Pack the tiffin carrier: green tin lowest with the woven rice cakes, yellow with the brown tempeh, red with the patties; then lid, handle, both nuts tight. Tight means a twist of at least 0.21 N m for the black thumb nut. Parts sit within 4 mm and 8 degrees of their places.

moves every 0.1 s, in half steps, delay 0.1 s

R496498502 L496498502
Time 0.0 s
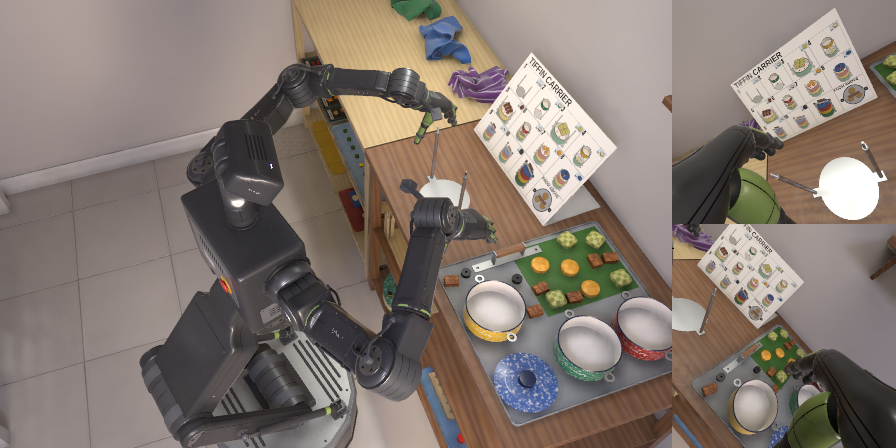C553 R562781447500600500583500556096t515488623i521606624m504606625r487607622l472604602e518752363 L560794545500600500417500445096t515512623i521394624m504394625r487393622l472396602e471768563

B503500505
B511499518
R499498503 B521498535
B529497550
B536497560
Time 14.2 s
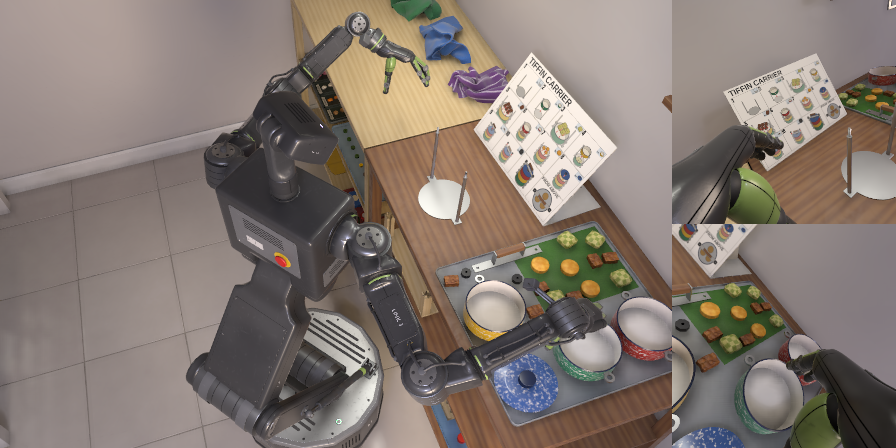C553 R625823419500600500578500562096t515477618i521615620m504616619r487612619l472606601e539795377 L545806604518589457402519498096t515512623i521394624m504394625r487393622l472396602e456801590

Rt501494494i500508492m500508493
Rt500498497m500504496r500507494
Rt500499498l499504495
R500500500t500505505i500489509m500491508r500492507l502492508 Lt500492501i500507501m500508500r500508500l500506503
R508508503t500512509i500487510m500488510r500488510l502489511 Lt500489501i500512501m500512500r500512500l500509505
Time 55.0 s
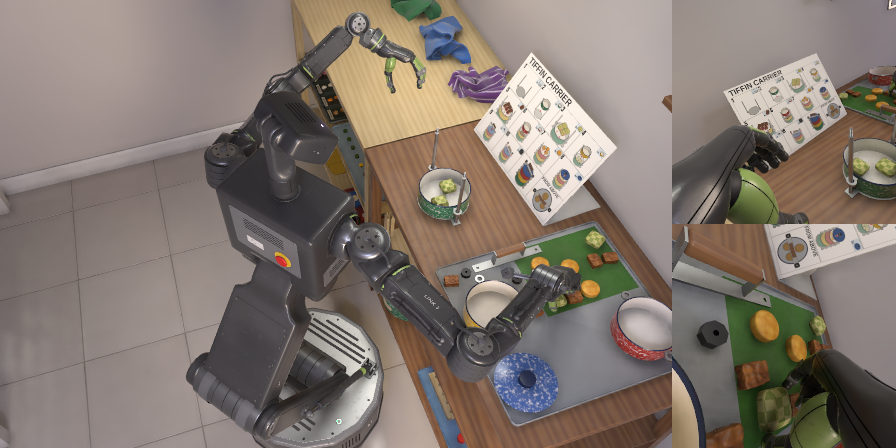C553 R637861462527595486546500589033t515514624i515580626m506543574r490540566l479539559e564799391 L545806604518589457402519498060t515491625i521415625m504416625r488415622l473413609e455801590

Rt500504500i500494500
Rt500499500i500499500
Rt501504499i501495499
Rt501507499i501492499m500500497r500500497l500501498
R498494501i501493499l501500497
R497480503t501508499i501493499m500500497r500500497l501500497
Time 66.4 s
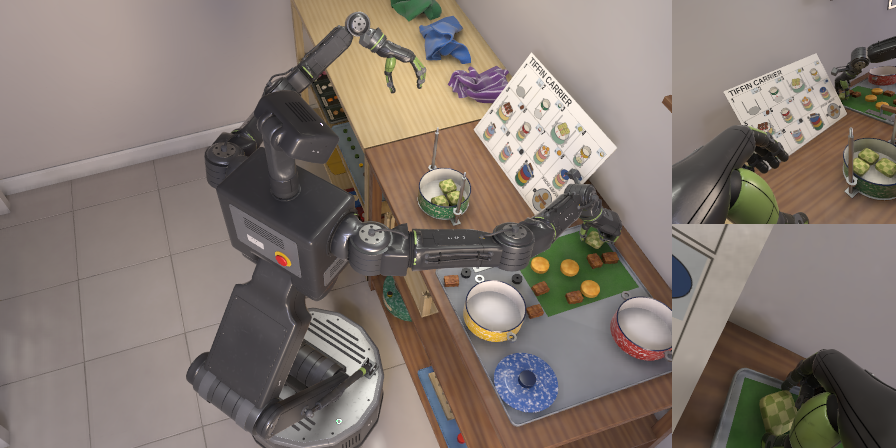C553 R672861510500600500600500506033t515513624i515578626m506543574r490540567l478539560e593796455 L545806604518589457402519498060t515491625i521415625m504416625r488415622l473413609e455801590

Ri500494499m500500497r500500497l501500497
Rt500508499i500493499m500500497
R496494500t500507500i500493499m500500497r500500497l501501497
R496480500t500507500i501492499m500500497r500500497
R492462501t500507500m500500497r500500497l500500498
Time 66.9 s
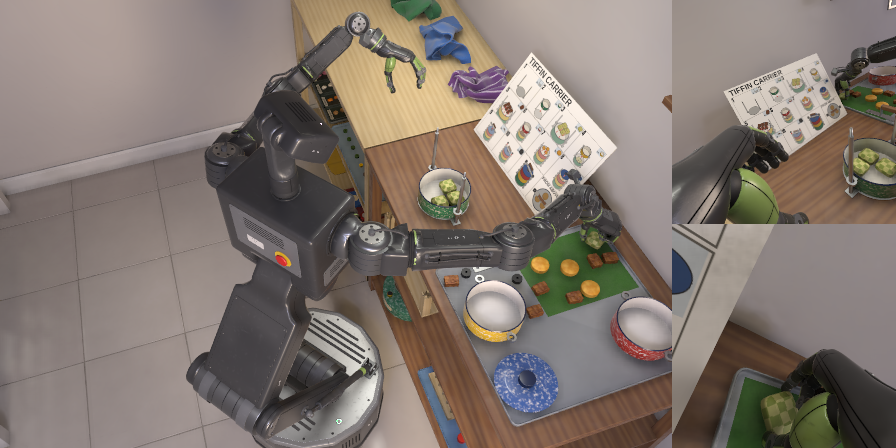C553 R672861510500600500600500506030t515515624i515576625m506543571r490540563l479539557e593796455 L545806604518589457402519498060t515491625i521415625m504416625r488415622l473413609e455801590

R477440508500494500500m500500497r500500497l500500498
R462424514500486500500
R449414518500482500500t500508499m500500497r500501498l500501498
R441412521500478500500e498466466
R437412525501476502500e496468471
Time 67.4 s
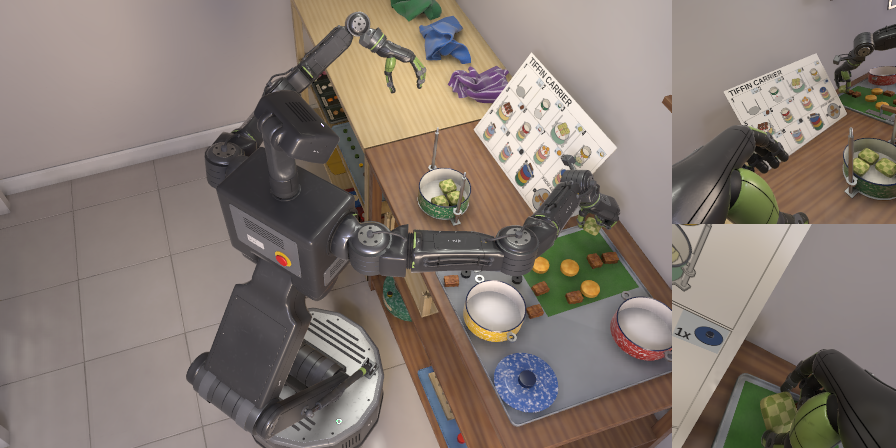C553 R666845513500600500599500514029t515516624i515575625m506543567r490540560l479540554e593790448 L545806604518589457402519498060t515491625i521415625m504416625r488415622l473413609e455801590

R433414527501476502500t501507499i500492499m500501499r500501498l500501499e496474476
R426424530501474502500e497480482
R420430532501474502500e496482486
R410446534499474503500e496484491
R405456538498474501500
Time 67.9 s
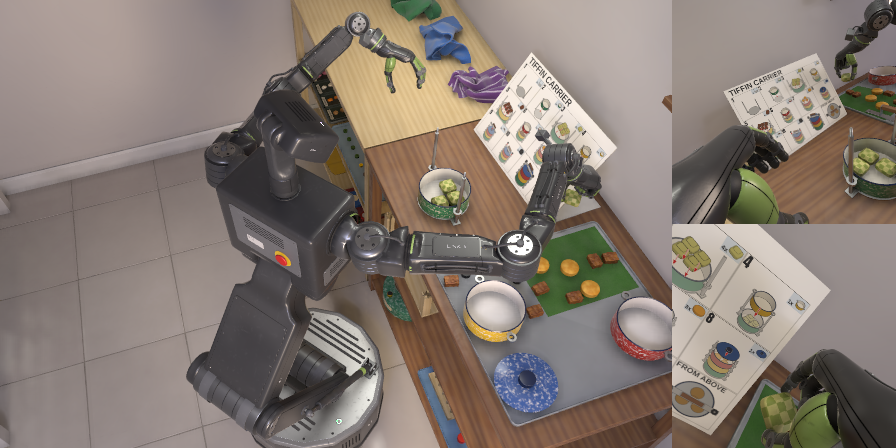C553 R647824520501600500593499536028t515516624i515574625m506544565r490542557l478541552e592783440 L545806604518589457402519498060t515491625i521415625m504416625r488415622l473413609e455801590

R400470541500474500500
R398482542501474502500
R399492539501476502500
R398498542501476502500e501490513
R398502542500476500500
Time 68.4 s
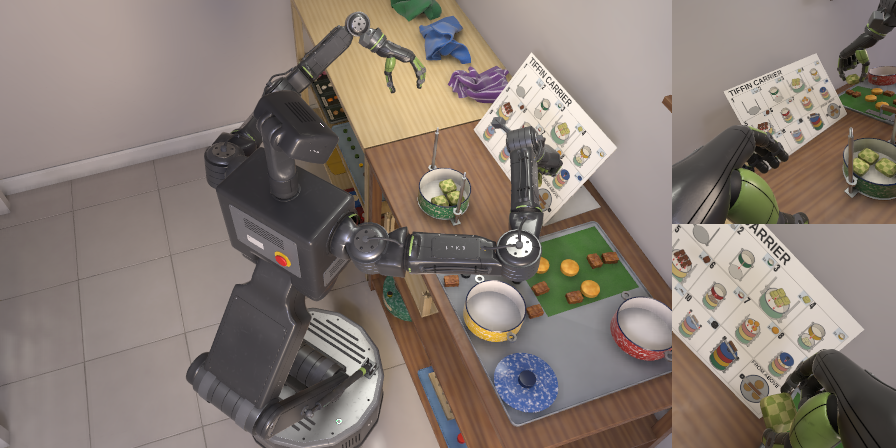C553 R621818530501600500582499557027t516517624i515574625m506544565r490542557l478541552e591781439 L545806604518589457402519498060t515491625i521415625m504416625r488415622l473413609e455801590

R397506540498476501500
R399516539499476503500
R404524539501476502500t500508499r499501500
R405534538500474500500
R408544535500474500500e502504540
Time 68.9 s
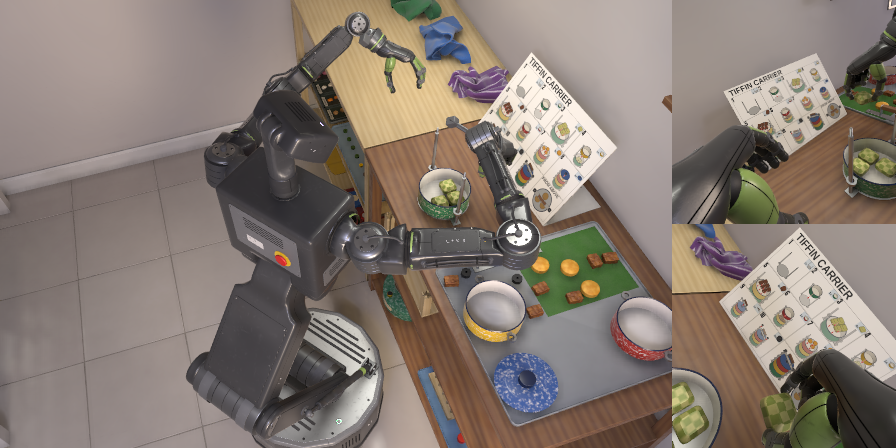C553 R594822541500600500567500574027t516517624i515574625m506544565r490542557l478541552e592780446 L545806604518589457402519498060t515491625i521415625m504416625r488415622l473413609e455801590

R414554533500476500500e502506540
R419560530500476500500e501512543
R429562526500478500500
R440558523501482502500
R457542516503486501500
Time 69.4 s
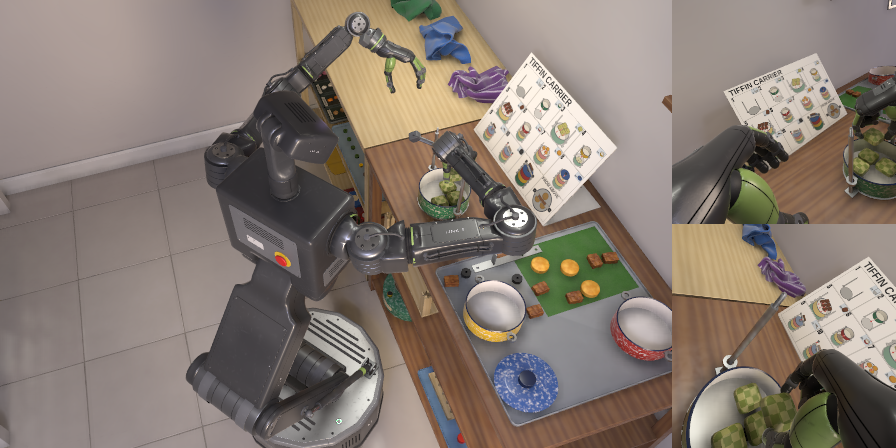C553 R572837550501600499549500587027t515517624i515574625m506544565r489542557l478541552e592783457 L545807604518589457402519498060t515491625i521415625m504416625r488415622l473413609e455801590

R473526509502490499500
R486510504
hold
hold
hold
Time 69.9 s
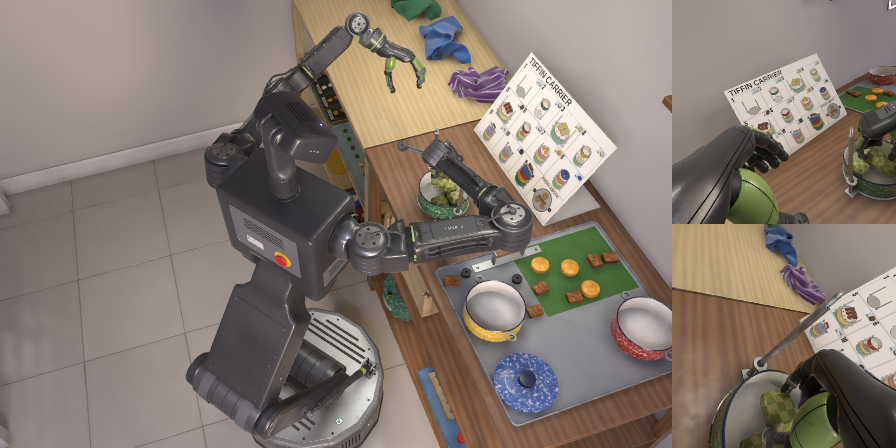C553 R566844552500600500542499591027t515518624i515574625m506544565r489542557l478541552e592786462 L545806604518589457402519498060t515491625i521415625m504416625r488415622l473413609e455801590

hold
R499498498
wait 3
R494510501
R490522502
R485536506
R482542510
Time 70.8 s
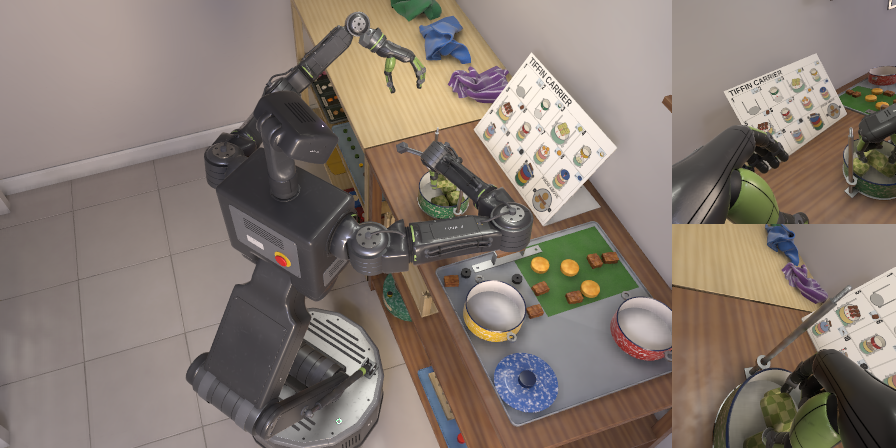C553 R565847553500600500542500591027t515518624i515574625m506544565r489542557l478541552e592788462 L545806604518589457402519498060t515491625i521415625m504416625r488415622l473413609e455801590

R485542506
R491534504
R494526501t499507499i501493499
R497520499t499505500i501495500
R497514499t500502500i500498500
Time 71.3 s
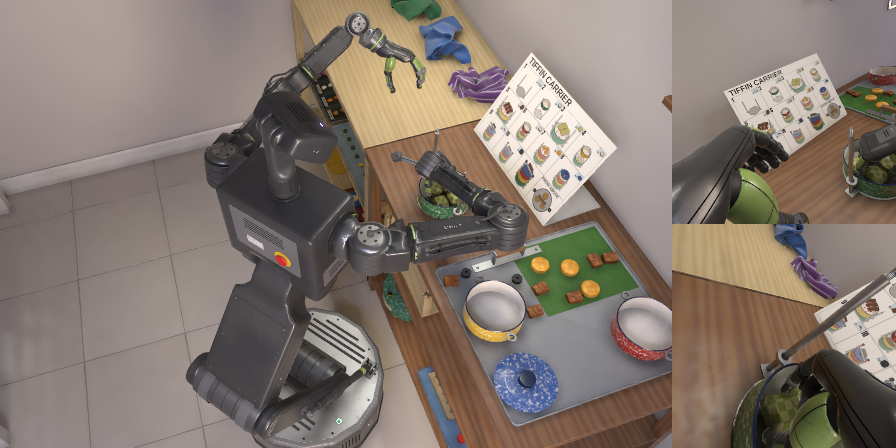C553 R562857554500600500542500591026t515518624i515574625m506544565r489542557l478541552e592793466 L545806604518589457402519498060t515491625i521415625m504416625r488415622l473413609e455801590

Rt501499500i500501500
R497500499t501497500i500503500
Rt501495500i500505500
hold
Rt500498500i500503500m500500502r500499501l500499501
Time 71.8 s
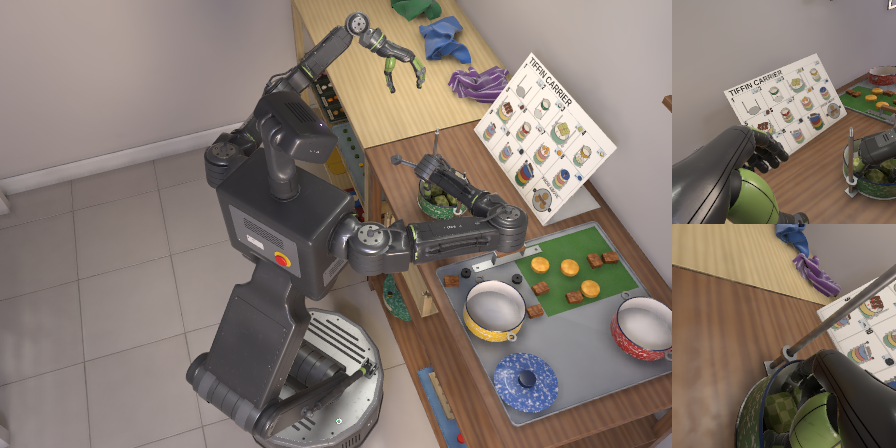C553 R562859554500600501542500591031t515515624i515577625m506544565r489542557l478541552e592794467 L545806604518589457402519498060t515491625i521415625m504416625r488415622l473413609e455801590

R499494498i500502500m500499505r500500503l500499504
R497482499m500500506r500500504l500500503e500484504
R499466498m500500506r500499504l500500503
R503448497i500501500m500500505r500500503
R510434493498500501500r500500502l500500502
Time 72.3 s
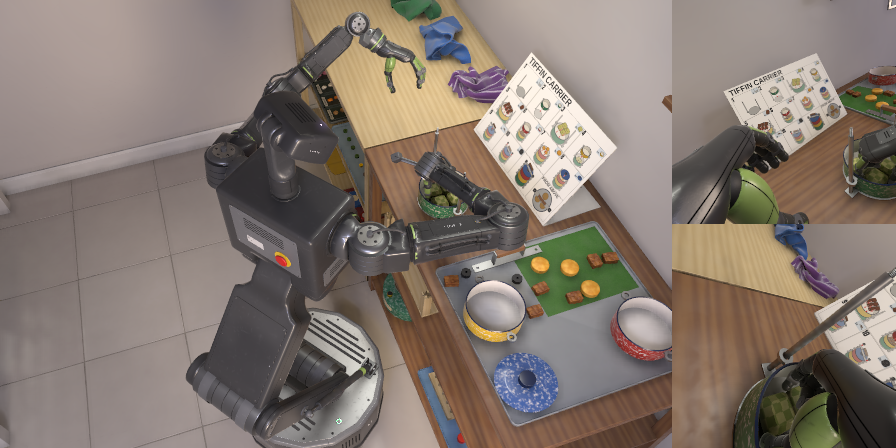C553 R562856554500600501542499591035t515512624i515580625m506544571r490542561l478541556e592792466 L545806604518589457402519498060t515491625i521415625m504416625r488415622l473413609e455801590

R515426489r500500502
R515428489r500500502
R508442492
R501462497r500499501l501499501
R499482498
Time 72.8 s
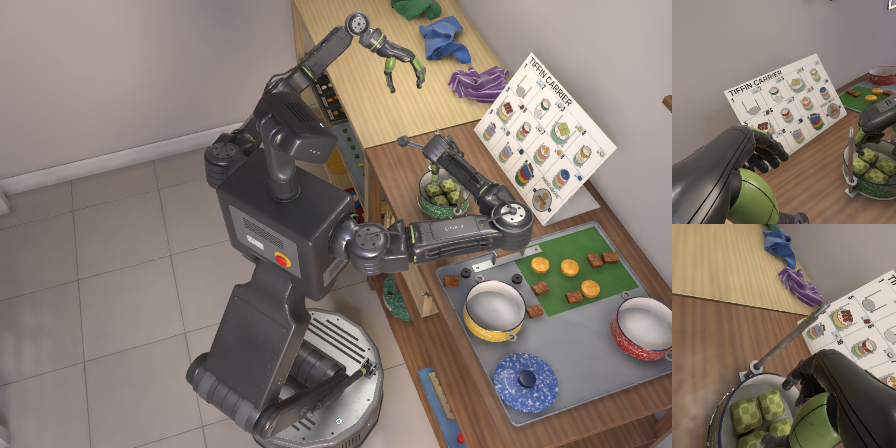C553 R566839552500600500542500591035t515512624i515581625m506544574r490541565l478541558e592784461 L545806604518589457402519498060t515491625i521415625m504416625r488415622l473413609e455801590

Rr500499501
Rl501499501
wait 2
Rt499494501i500508499m500501505r500500501
Rt498479499i502523496m499512524r500499512l500499505
Rt499464492i504539487m498546540r497523541l499506528
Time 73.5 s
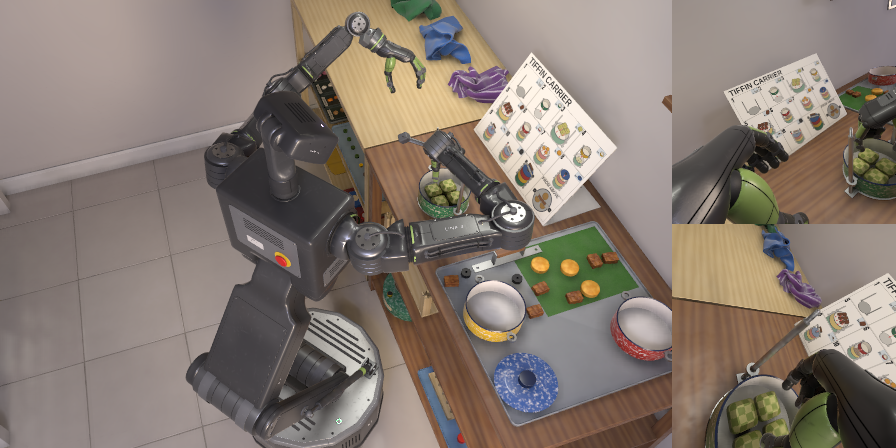C553 R566837552500600500542500591037t515511625i515583625m506544575r490540566l479539559e592784461 L545806604518589457402519498060t515491625i521415625m504416625r488415622l473413609e455801590

Rt500462485i506537484m498577529r495566546l494539545
Rt499473485i504523488m499574508r496589522l491580523
Rt499486489i502512492r500568497l490575499
R497496499t501495495l495545482
Rt502497497r502509495l500513489
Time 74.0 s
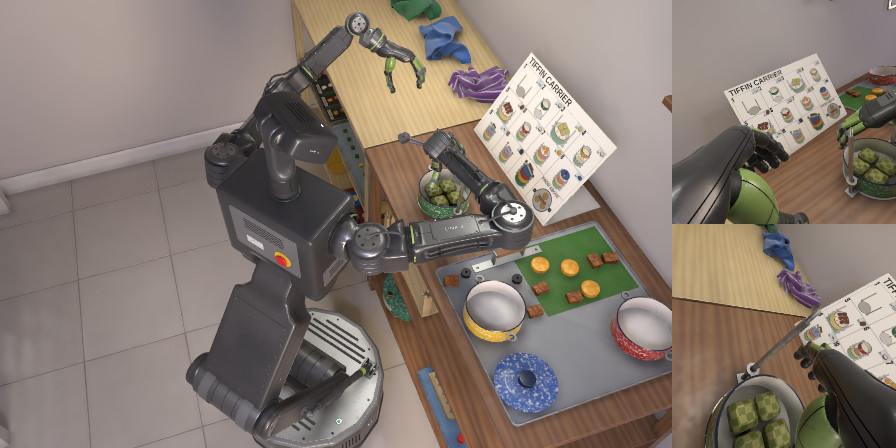C553 R566837552500600500542500591096t513466610i521627609m504627610r486622610l470609598e592784461 L545806604518589457402519498060t515491625i521415625m504416625r488415622l473413609e455801590

R497496499t502502502i500494505m500495505r501496505l503495505
R501486491t500512509i500488510m500488510r500490509l503491509e499488494
R506470482500502500500r500488510l502490509
R512450467t500511508i500488509m500488509r500487509l501489508
R516436452500502500500i500488508m500488508r500487508l500490507
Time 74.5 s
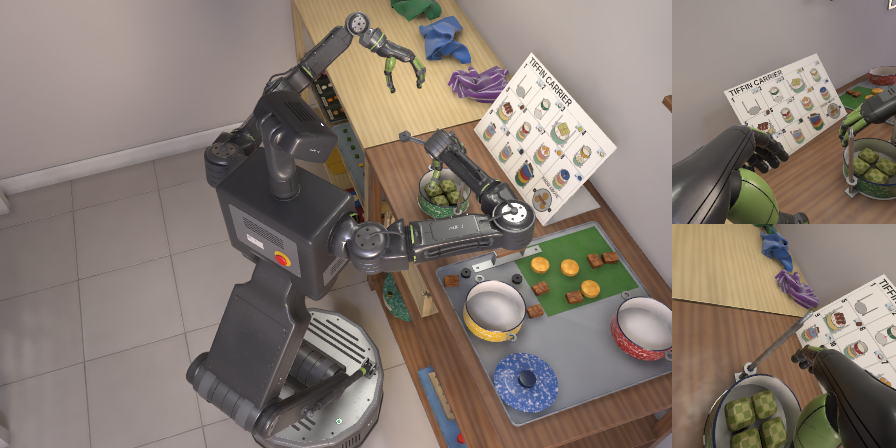C553 R567834550500600500543500590096t515473615i521620615m504620617r487621613l472612596e592781459 L545806604518589457402519498060t515491625i521415625m504416625r488415622l473413609e455800590

R521428437500504500500t500504502i500487507m500488506r500486506l500491506
R523428427t500503501i500485505m500487503r500487503l500492505
R524438418500502500500t500505503i500487503m500488502r500489501
R523448412500504500500t500508504m500493501r500495500
R525460406t500511504m500495500r500497500
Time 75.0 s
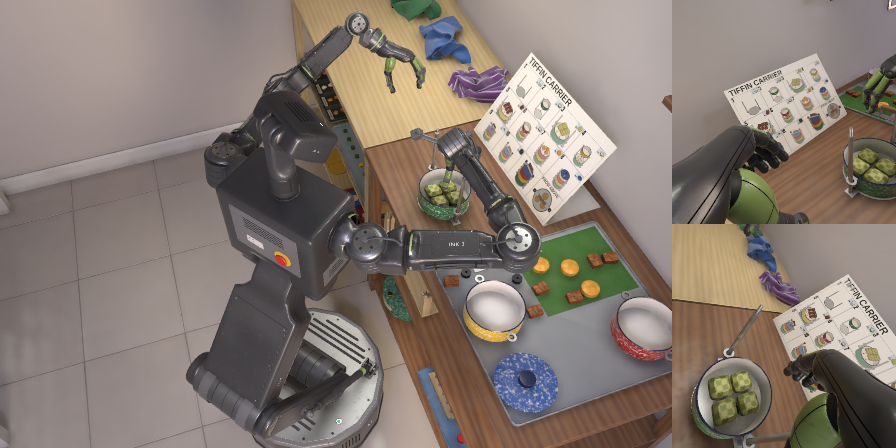C553 R573816533500600500545499589096t515481620i521599625m504602625r488600622l472599605e591779439 L545806604518589457402519498060t515491625i521415625m504416625r488415622l473413609e455801590

R525470402498504501500t500507502i501500500m500500499
R524482398t500505501i500498500m500499500
R521492397499502503500t500506501i500500499m500499500r500499500
R521498397499504503500t500507501i500499500m500498500
R521502397500504500500t500510502i500498501m500497500
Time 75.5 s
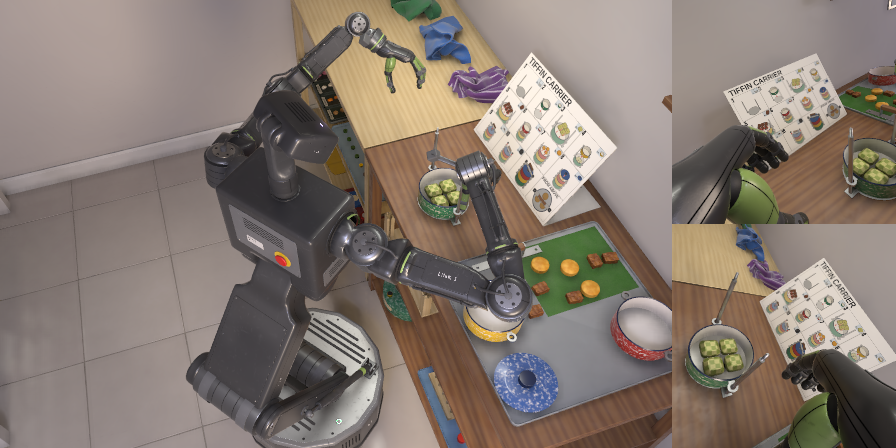C553 R581810507500600500548500588089t515493624i521595626m504597625r488597622l472598606e582787413 L545806604518589457402519498060t515491625i521415625m504416625r488415622l473413609e455801590

R519508398t500502500i500501500m500499500e435556424
R518516399498502501500e431562430
R517530403498504501500m500501500e426562438
R514544407498504501500
R511554415500504500500
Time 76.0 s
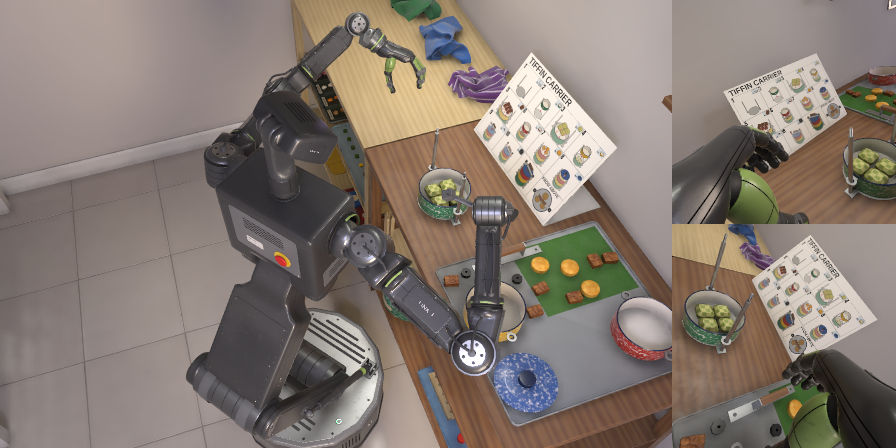C553 R587814479500600500551500586083t515498624i521596625m504596625r488597622l472598606e564803392 L545806604518589457402519498060t515491625i521415625m504416625r488415622l473413609e455801590

R509564420500504500500
R505572426e405548467
R504576433500504500500e410546478
R504572444e419538485
R503568455e435526491
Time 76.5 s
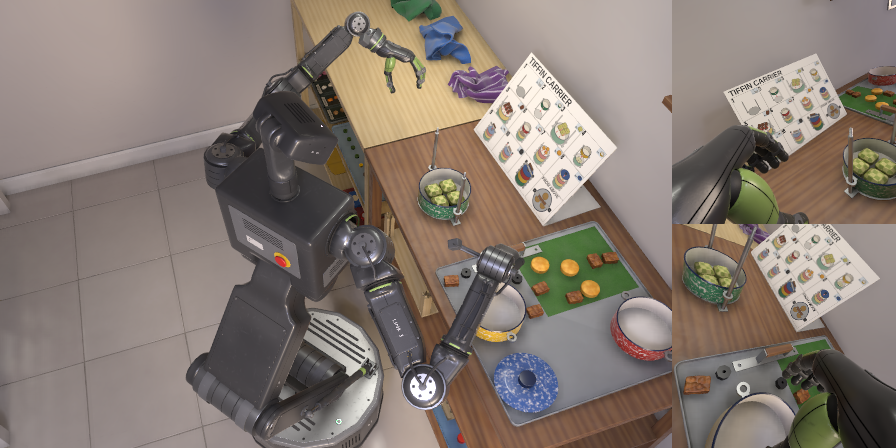C553 R590833458500600501554500584084t515498624i521597625m504596625r488597622l472598606e538817381 L545806604518589457402519498060t515491625i521415625m504416625r488415622l473413609e456800590

R500552474e459516496
R500534489e478510499
R499514498
R498502501
hold
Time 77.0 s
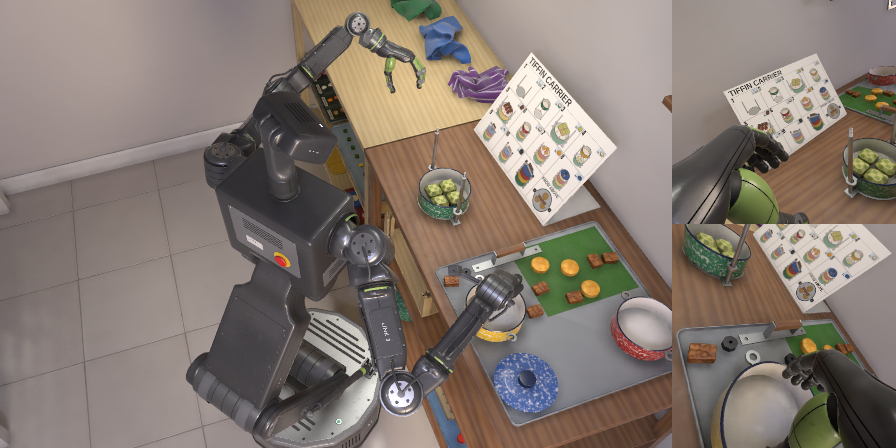C553 R591845451500600500555500584084t515498624i521597625m504596625r488597622l472598606e528821380 L545806604518589457402519498060t515491625i521415625m504416625r488415622l473413609e456800590

hold
hold
R502514499
R504530498t500495500i500505500m500506500r500505500l500504498
R503546497t500493499i500507500m500507500r500507500l500505498e486490493
R499554498e487470486
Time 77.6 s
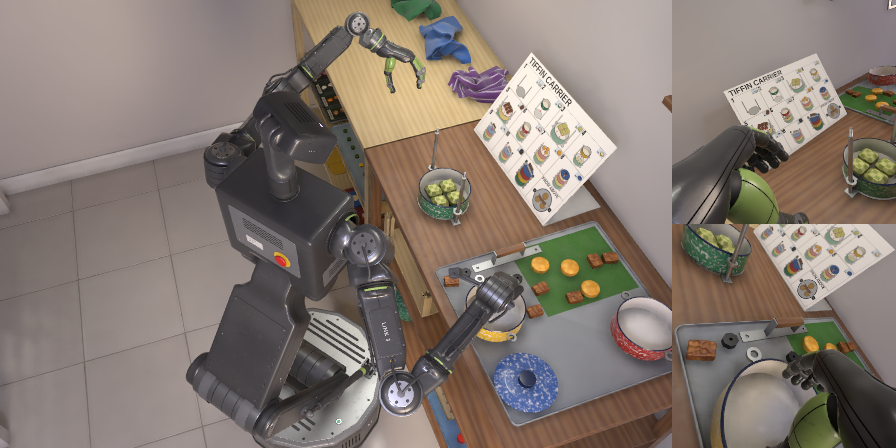C553 R592849451500600500555500584087t515496624i521598625m504597625r488598622l472598605e528821380 L545806604518589457402519498060t515491625i521415625m504416625r488415622l473413609e456800590

R497546499t500497500e491464484
R497532499499500498500t500496499i500503499m500504500r500504500l500504498e497466488
R497516499t500488495i500514492m500513494r500511495l500512492e499480494
Rt500486493m500513494e499494498
Rt500486492m500511494r500508495l500508494
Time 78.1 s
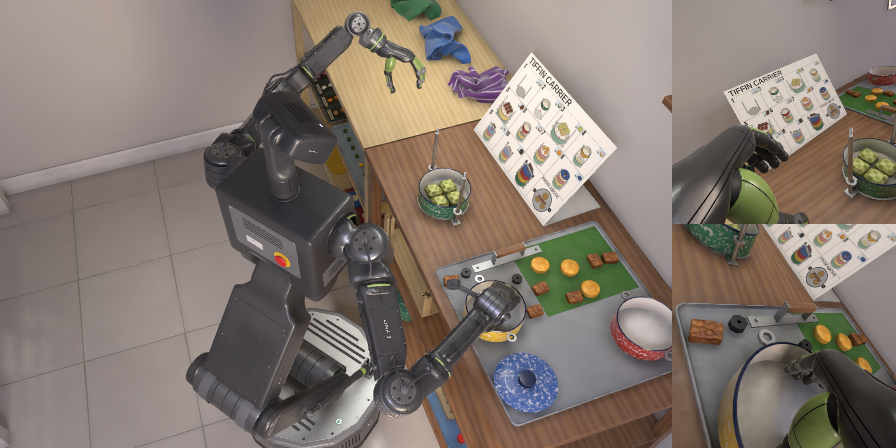C553 R592859451500600500554500584096t515488623i521608623m504608624r487608621l472605602e526814377 L545806604518589457402519498060t515491625i521415625m504416625r488415622l473413609e456800590

Rt501483491m500510495r500505497l499508494
Rt501480490i500502499m499511495r500507496l499507494
Rt504478488m499512495r500507496l499508493
Rt504475487i500502499m499513495r500507496l499508493
Rt506475487i500501499m499510496r500506497l498508493
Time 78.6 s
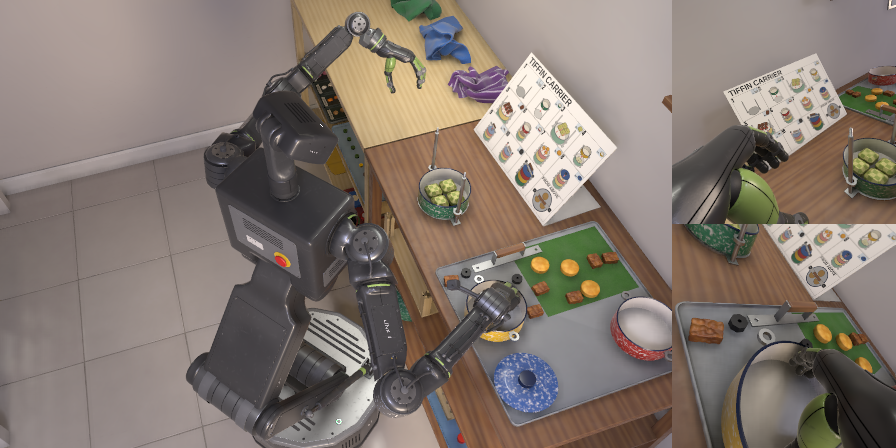C553 R592860451500600500555500584096t510491622i521617617m505612620r488615616l473610598e526814377 L545806604518589457402519498060t515491625i521415625m504416625r488415622l473413609e456800590

Rt505486494i500497501m499505498r499504498l498506495
Rt506498499i500492503m499501499
Rt504510502i500486505m499497501r500503499
Ri500490504m500497501
Rt502500500i500499501m500500501
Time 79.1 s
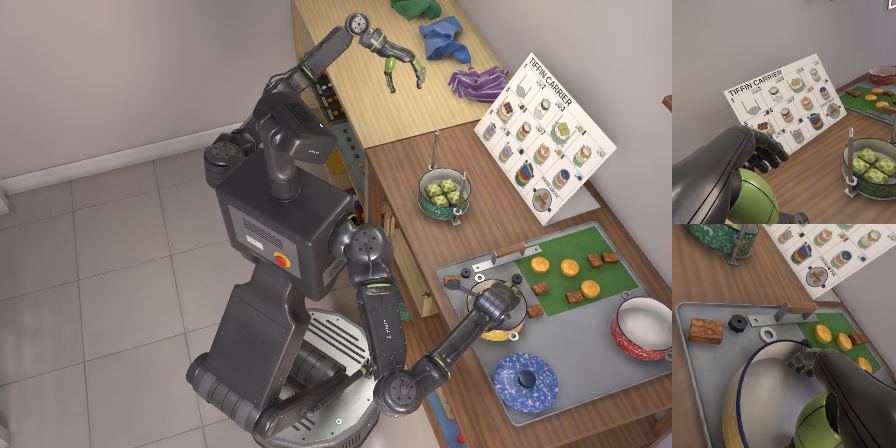C553 R592859451500600500555500584096t513494623i521609620m504613619r487618615l473611597e526814377 L545806604518589457402519498060t515491625i521415625m504416625r488415622l473413609e456800590

R498498501t499477492i500513495m500508498l499500500
Rt497476492
Rt500477491m500505498l499502498
Rt500478490m500506498r499502499l499504497
Rt503476488m500508497l499505496
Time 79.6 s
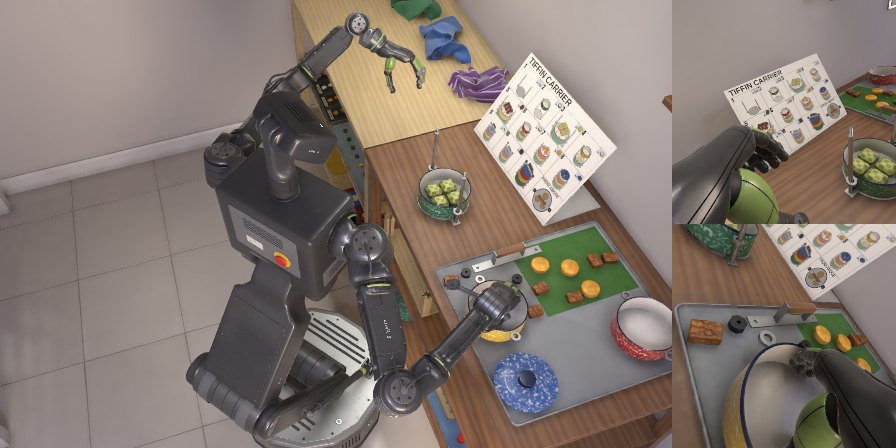C553 R592859451500600500554500584096t511491622i521616617m504613620r488617615l473611598e526814377 L545806604518589457402519498060t515491625i521415625m504416625r488415622l473413609e456800590

Rt505474486m500509496r499503498l499505495
Rt507471484i500503499m499510496
R498490501t508468482m499511496r499504498l499506495
R498474501t509465478m499513495l498507494e510470493
R499450507i501505497m499515494r498506497l498508493e516458491
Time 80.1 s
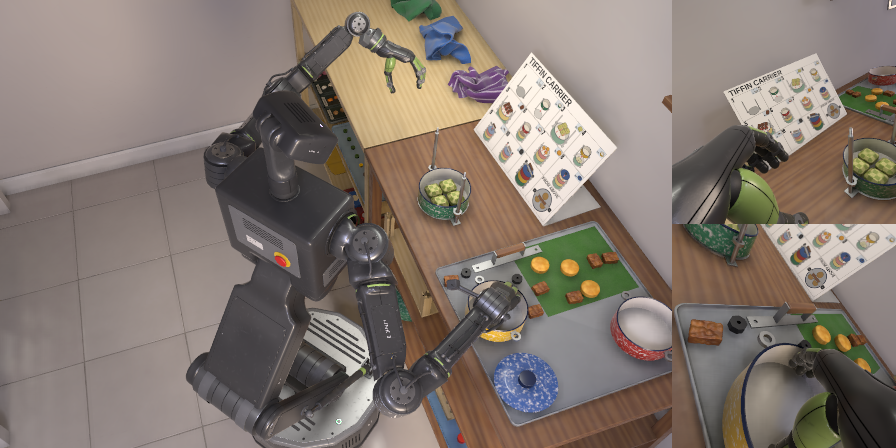C553 R592859451500600500555500584096t511490623i521615618m504611620r488616616l473610598e526814377 L545806604518589457402519498060t515491625i521415625m504416625r488415622l473413609e456800590

R496428521t510465476m499516493r498507497l498508493
R496416541t510465476i501506497m499517493r498507496l497508492
R496416563500502500500t510466476m499518492r498508496l497509491e566480513
R496420576t507465478i501507497m500519492l497509491e584482523
R494424583t502466478i501507497m500520491r499509496l497509491e595478533
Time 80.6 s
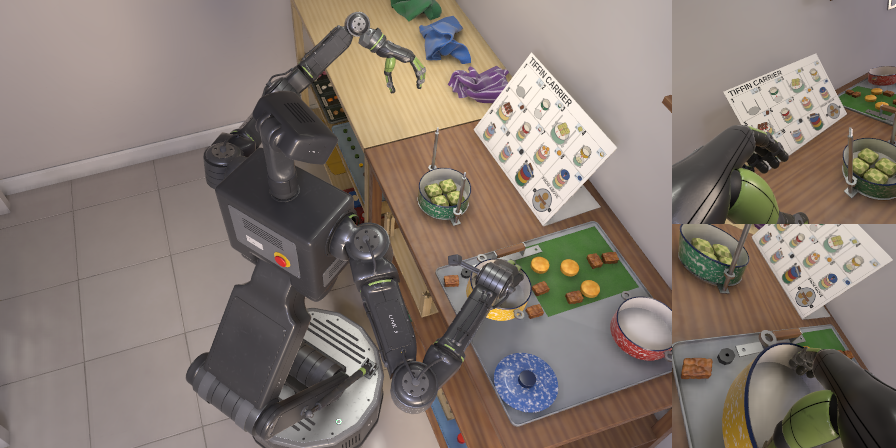C553 R592841459500600500555500584096t514490621i521616618m504613620r487616615l473611597e536805377 L545806604518589457402519498060t515491625i521415625m504416625r488415622l473413609e456800590

R492426584499502498500t502466477m500520491l496509490e599474542
R491426586t499466476i500507496m500520490r499508496e604472555
R491428586t500465476m500520490r499508496l496508491
R488432588i500508496l496507491
R485436591t505465477i500508496l497507491
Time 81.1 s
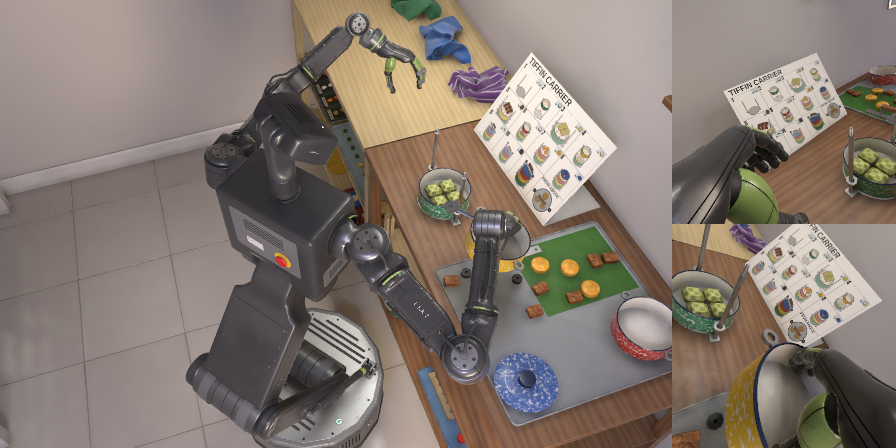C553 R590822482500600500556500583096t507491621i521616617m504616619r487619614l472616593e563798390 L545807604518589457402519498060t515491625i521415625m504416625r488415622l473413609e456801590

R483440592500502500500m500520490r500507496l501499501
R481442593t507465477i500509495l502496504
R480444596m500520489e560452605
R478448596t507464478m500521489
R477448595501502497500t507464478i499509495
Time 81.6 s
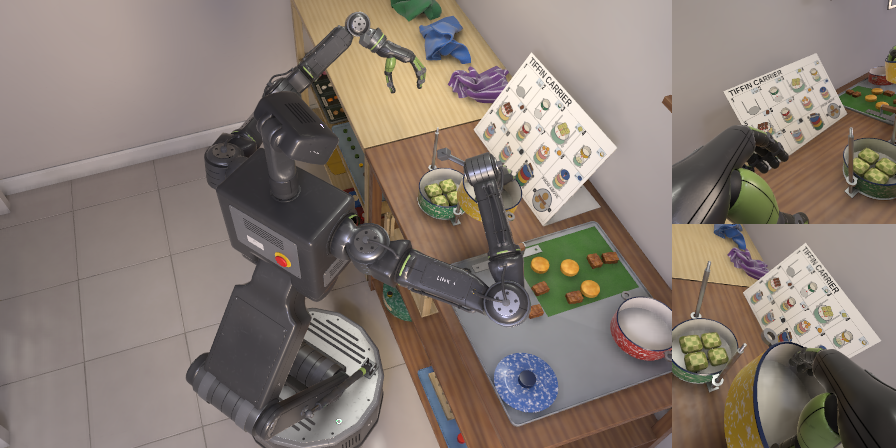C553 R585807508499600500557500582096t510490621i522616618m504616619r488619614l472616593e584787417 L545806604518589457402519498060t515491625i521415625m504416625r488415622l473413609e455801590

R474454596t510464476m500522488
R470460598i499510495m499522488
R461474597499500498500t507464475
R451496595499502498500t503465476
R448518586t501465477i500509494r498506497
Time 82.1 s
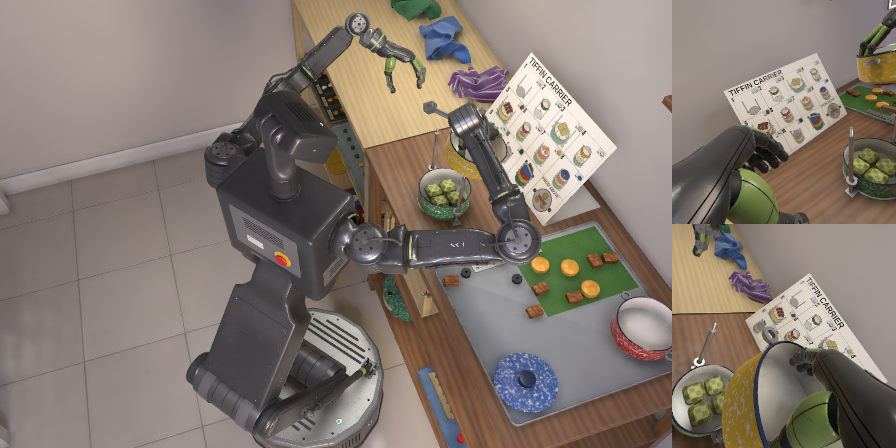C553 R578796534500600500557500582096t515490622i521617618m505617619r488619614l472616594e591775446 L545806604518589457402519498060t515491625i521415625m504416625r488415622l473413609e455801590

R448536570t497473479m499513493e495494574
R460550548502500499500t493493490i501495502m500488506r500495503e494502553
R479562522t497506504i501493504m500484508r501494503
R493564503502500499500t501510508i500493504m500484508
R499550498t502512509
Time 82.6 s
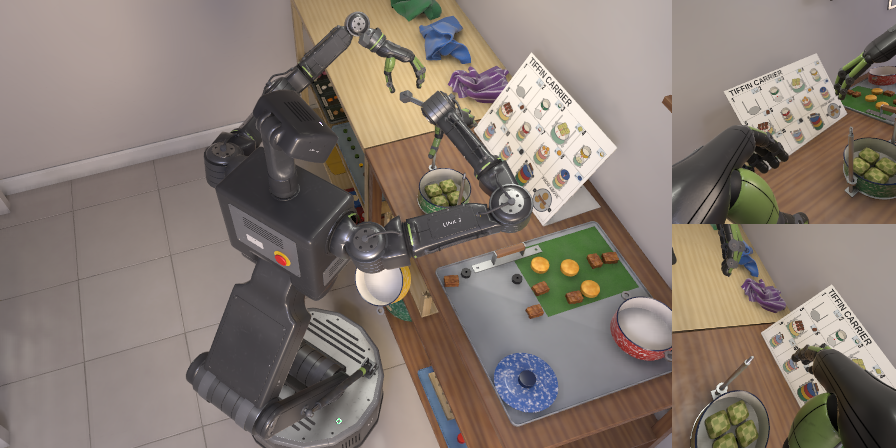C553 R567807551500600500558500581096t513463606i521621615m504626614r487621613l472616594e590774464 L545806604518589457402519498060t515491625i521415625m504416625r488415622l473413609e455801590

R499530498
R496500500
hold
hold
hold
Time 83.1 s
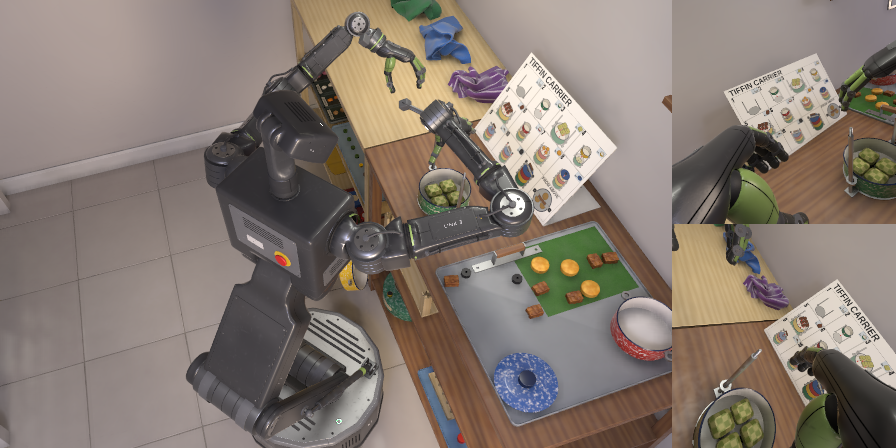C553 R567812551500600500558499581096t515475615i521618617m504618618r487619614l472616594e591776464 L545806604518589457402519498060t515491625i521415625m504416625r488415622l473413609e455801590

hold
R499510498500504500500t500499499i500498501m500498501r500498502l500498502
R500528500500508500500t500505503i500489507m500488507r500488507l500489509 L497498499
R500550500499514498500t500508505i500489507r500488507
R502570499499518498500t500510506i500488506m500488505r500487505l500490507
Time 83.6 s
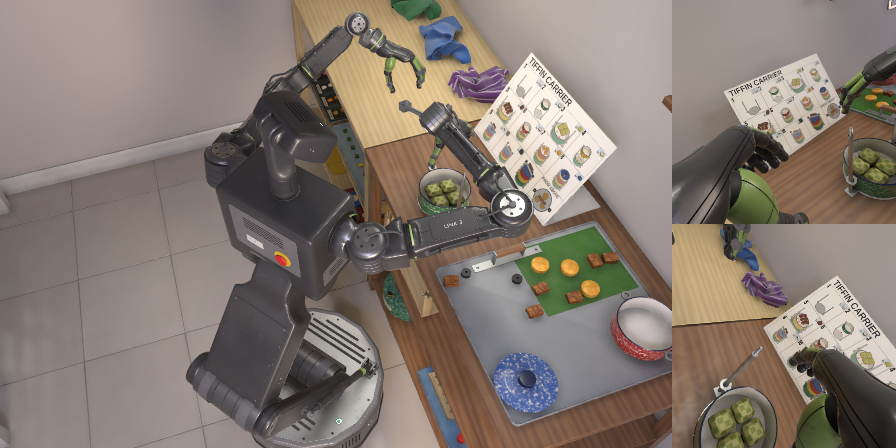C553 R567814551500600500560500580096t515476616i521615619m504615620r487616616l472612597e591778464 L545806604518589457402519498060t515491625i521415625m504416625r488415622l473413609e455801590

R502584499500522500500t500508505i500487504m500488502r500489502l501490505
R502590499500524500500t500507503i500489502m500490501r500493501e499532522
R500584500500520500500t500513503m500494500r500494500
R498570501500514500500t500505501i500499500m501500500
R499550498500508500500t500512503i500495501m500498500
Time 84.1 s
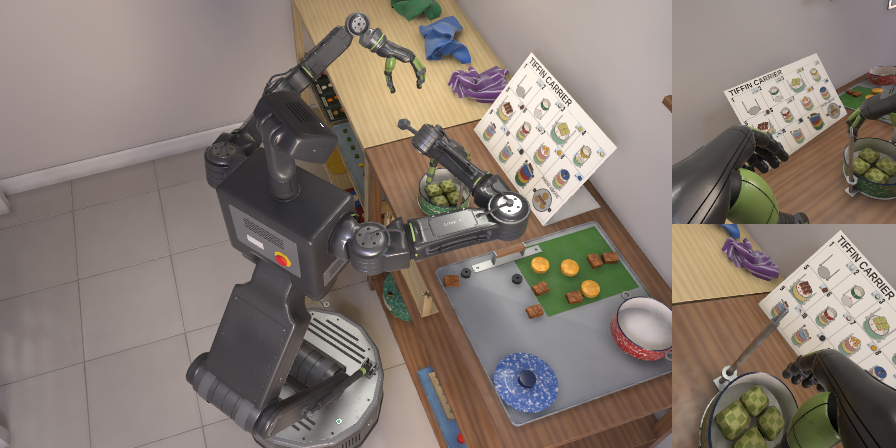C553 R568837551500600500574500567092t515490623i521596626m504597625r488600622l473597606e591786469 L545806604518589457402519498060t515491625i521415625m504416625r488415622l473413609e455801590

R499532498t500504501i500499500m500499500r500499500
R497514499t501515502i500494501m500496500
R497502499t501521501i500491501m500494500
Rt500497499i500503499m500501500
hold
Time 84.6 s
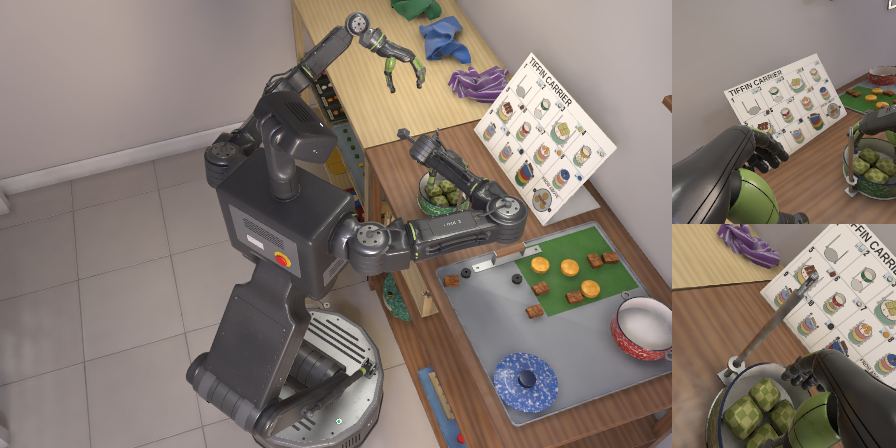C553 R568845551500600500577500564069t515508626i521590627m504594625r488597621l473597606e591790470 L545806604518589457402519498060t515491625i521415625m504416625r488415622l473413609e455801590

hold
Rm500501500
hold
R499498498
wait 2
R498514496
